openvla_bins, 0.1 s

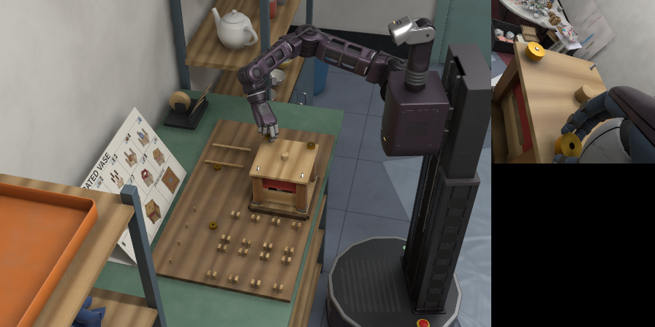R 74 -89 1997, 3 75 66, 44 58 -68, 19, tips 14 26 104, 20 56 105, 5 58 105, -8 36 47, -18 35 42. Base. Camera 1468, -4 -74 -67

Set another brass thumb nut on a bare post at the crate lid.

128 128 128 128 128 128 13 128 128 128 128 128 128 128 128 128 128 128 128 128 128 128 128 128 128
